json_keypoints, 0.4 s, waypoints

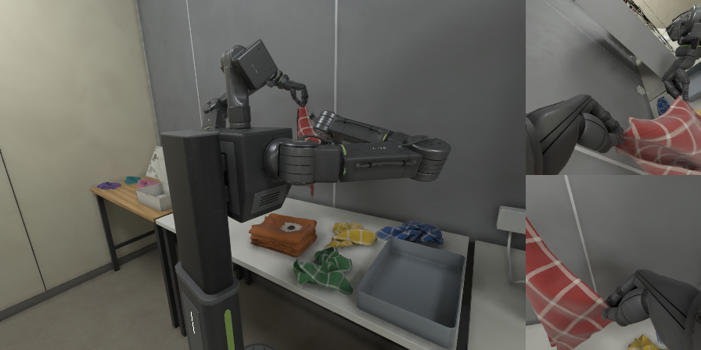R 453 13 390, 23 73 -65, 97 -24 7, 0, tips 14 30 105, 18 42 105, 5 42 106, -11 38 102, -23 40 92. L 507 168 559, 30 -14 -94, -48 83 -28, 0, tips 12 -31 104, 18 -40 105, 3 -41 107, -11 -38 102, -24 -40 92. Base. Camera -357 -608 547, 60 76 -25, 77 -63 -6
{"right": {"points": [425.7, -73.7, 468.1, 443.4, 15.7, 389.4, 462.8, 11.0, 390.9], "thumb": [13.6, 30.1, 105.3], "index": [18.4, 42.0, 105.5], "middle": [5.5, 42.4, 106.2], "ring": [-10.7, 38.3, 102.3], "little": [-23.4, 39.8, 91.9]}, "left": {"points": [471.4, 185.1, 672.0, 502.3, 176.4, 555.9, 512.0, 159.8, 561.5], "thumb": [11.9, -30.6, 104.5], "index": [17.8, -39.8, 104.7], "middle": [2.9, -40.8, 106.6], "ring": [-10.5, -37.9, 101.7], "little": [-23.7, -39.8, 91.9]}, "base": [0.0, 0.0, 0.000]}

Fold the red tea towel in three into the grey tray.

{"right": {"points": [438.8, -65.3, 528.0, 451.5, -0.9, 427.1, 471.4, -5.3, 428.8], "thumb": [17.1, 62.5, 88.5], "index": [15.2, 23.5, 96.6], "middle": [4.1, 31.8, 100.1], "little": [-23.2, 40.5, 91.9]}, "left": {"points": [489.8, 203.5, 662.0, 511.8, 201.0, 543.7, 526.2, 187.8, 548.3], "thumb": [16.8, -60.8, 89.1], "index": [15.6, -24.1, 97.4], "middle": [4.1, -30.4, 100.6], "ring": [-10.5, -38.6, 102.1], "little": [-23.2, -40.5, 91.9]}, "base": [-0.3, 0.0, 0.000]}
